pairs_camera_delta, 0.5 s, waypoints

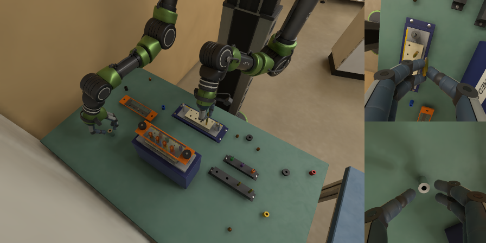R -320 30 815, 11 47 88, 80 -56 19, 28, tips 0 -23 145, 12 22 146, -12 22 146. L 91 -27 721, 11 49 87, -44 81 -40, 0, tips 0 9 145, 12 -9 147, -12 -5 145. Base. Camera 763, -2 -53 -85

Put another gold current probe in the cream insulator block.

R: position x=+0 y=+0 z=+0 thumb thumb_x=+0 thumb_y=+0 thumb_z=+0 index index_x=+0 index_y=+0 index_z=+0 middle middle_x=+0 middle_y=+0 middle_z=+0 | L: position x=-15 y=-6 z=+84 rotation rx=+0.6 ry=+2.1 rz=+3.4 thumb thumb_x=+0 thumb_y=-4 thumb_z=-1 index index_x=+0 index_y=+7 index_z=-3 middle middle_x=+0 middle_y=+0 middle_z=+0 | base forward=+0 left=+0 turn_left=+0.0
